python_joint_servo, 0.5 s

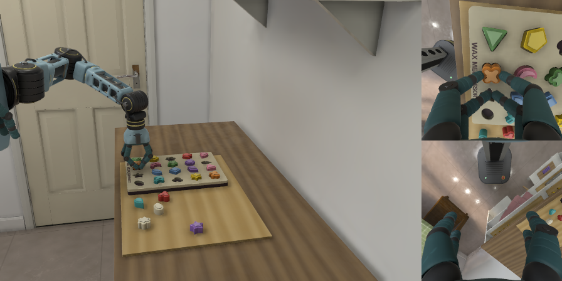R joints 119 28 -80 120 124 -97 6, 283 -37 1220, 0 0 -100, 0 100 0, 112, tips 19 -66 131, 19 66 131, -19 66 131, -19 -66 131. L joints 83 120 -103 124 -98 72 51, 247 493 953, 0 0 -100, 70 72 0, 22, tips 19 19 131, 19 -20 131, -19 -7 127, -19 8 127. Torso joints 774. Base. Camera 1051 -463 1513, -45 82 -36, 87 48 2
right.servo_j([2.081, 0.488, -1.396, 2.090, 2.173, -1.685, 0.108])
right.gripper.move(0.112)
right.move_thumb(0.019, -0.066, 0.131)
right.move_index(0.019, 0.066, 0.131)
right.move_middle(-0.019, 0.066, 0.131)
right.move_ring(-0.019, -0.066, 0.131)
left.servo_j([1.443, 2.101, -1.791, 2.169, -1.708, 1.260, 0.884])
left.gripper.move(0.022)
left.move_thumb(0.019, 0.019, 0.131)
left.move_index(0.019, -0.020, 0.131)
left.move_middle(-0.019, -0.007, 0.127)
left.move_ring(-0.019, 0.008, 0.127)
torso.move(0.774)
base.move(0.000, 0.000, 0.000)

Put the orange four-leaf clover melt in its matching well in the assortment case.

left.servo_j([1.434, 2.091, -1.813, 2.162, -1.722, 1.232, 0.891])
left.gripper.move(0.007)
left.move_thumb(0.019, 0.015, 0.130)
left.move_index(0.019, -0.011, 0.128)
left.move_middle(-0.019, -0.013, 0.129)
left.move_ring(-0.019, 0.013, 0.129)
